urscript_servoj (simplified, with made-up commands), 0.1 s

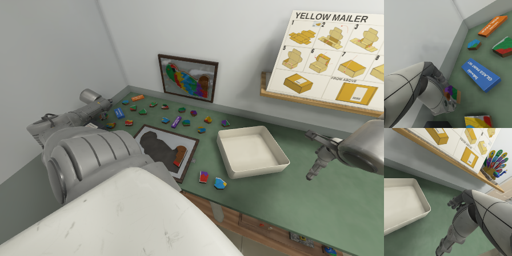R joints 79 41 -64 113 -127 93 -97, 561 -24 273, 0 0 -100, 100 0 0, 104, tips 9 -10 133, 25 112 135, 7 113 135, -11 113 131. L joints -31 64 21 57 44 -44 46, 99 996 53, -13 3 -99, -17 -99 -1, 22, tips 14 -23 134, 17 -76 136, 7 -47 72, -11 -44 63. Torso joints 790. Base. Head 50 47. Camera 105 65 689, 44 52 -73, 77 -64 0
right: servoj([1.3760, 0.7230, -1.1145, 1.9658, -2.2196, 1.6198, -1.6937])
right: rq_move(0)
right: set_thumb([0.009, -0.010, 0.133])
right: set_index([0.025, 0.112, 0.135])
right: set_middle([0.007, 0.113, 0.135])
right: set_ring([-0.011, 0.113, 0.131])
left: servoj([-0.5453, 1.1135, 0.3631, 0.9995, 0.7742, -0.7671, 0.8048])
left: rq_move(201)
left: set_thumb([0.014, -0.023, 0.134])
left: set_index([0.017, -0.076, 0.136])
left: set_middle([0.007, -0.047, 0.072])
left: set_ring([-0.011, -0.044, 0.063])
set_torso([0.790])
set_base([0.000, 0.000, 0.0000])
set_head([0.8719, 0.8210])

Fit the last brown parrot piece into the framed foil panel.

right: servoj([1.3770, 0.7235, -1.1137, 1.9655, -2.2186, 1.6200, -1.6944])
left: servoj([-0.7428, 1.0981, 0.4308, 1.2489, 0.8675, -0.6748, 0.6523])
left: rq_move(238)
left: set_thumb([0.015, -0.032, 0.132])
left: set_index([0.018, -0.067, 0.134])
left: set_middle([0.007, -0.047, 0.071])
left: set_ring([-0.011, -0.045, 0.061])
set_base([0.000, 0.000, 0.0001])
